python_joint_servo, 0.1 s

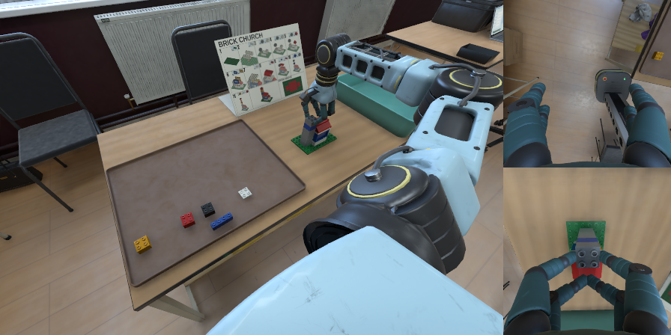R joints 43 94 -48 80 89 -84 -3, 377 -627 124, 2 -9 -100, 98 -18 3, 24, tips 18 -19 130, 19 21 130, -19 5 125, -19 -5 125. L joints 142 71 -116 107 -67 108 -54, 396 339 314, 0 0 -100, 0 -100 0, 112, tips 19 66 131, 19 -66 131, -19 -66 131, -19 66 131. Torso joints 661. Head -44 50. Camera 106 -53 556, 46 -45 -77, -70 -72 0
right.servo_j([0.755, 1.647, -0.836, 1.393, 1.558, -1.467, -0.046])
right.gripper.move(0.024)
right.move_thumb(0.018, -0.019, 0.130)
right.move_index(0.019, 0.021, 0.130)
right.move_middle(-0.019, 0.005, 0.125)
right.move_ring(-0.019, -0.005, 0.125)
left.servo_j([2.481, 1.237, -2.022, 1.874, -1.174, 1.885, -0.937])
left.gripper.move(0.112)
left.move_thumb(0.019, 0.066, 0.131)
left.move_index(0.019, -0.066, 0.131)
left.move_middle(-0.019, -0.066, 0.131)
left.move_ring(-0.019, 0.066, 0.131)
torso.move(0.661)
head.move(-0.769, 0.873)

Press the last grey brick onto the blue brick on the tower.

right.servo_j([0.745, 1.637, -0.847, 1.384, 1.554, -1.448, -0.048])
right.gripper.move(0.009)
right.move_thumb(0.019, 0.012, 0.114)
right.move_index(0.019, -0.025, 0.099)
right.move_middle(-0.019, -0.022, 0.105)
right.move_ring(-0.019, 0.023, 0.105)
left.servo_j([2.480, 1.231, -2.022, 1.870, -1.172, 1.884, -0.936])
